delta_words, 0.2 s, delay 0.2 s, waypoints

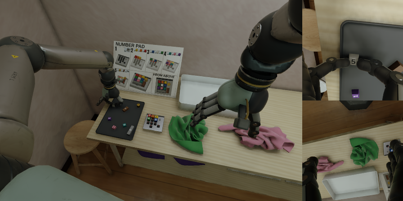R 193 326 212, 0 100 0, -93 0 35, 126, tips 0 -75 145, 23 74 147, 0 74 147, -23 74 147. L -223 643 555, -5 100 1, 98 5 -20, 10, tips 0 16 129, 23 -92 138, 0 -12 131, -23 -92 138. Base. Camera 1456, 0 74 68, 100 0 0

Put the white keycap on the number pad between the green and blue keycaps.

R right 1 up 1 tipaway 0 L right 10 up 20 cw 1 close 10t500496498i500509505m500506497r500501501 B500500500
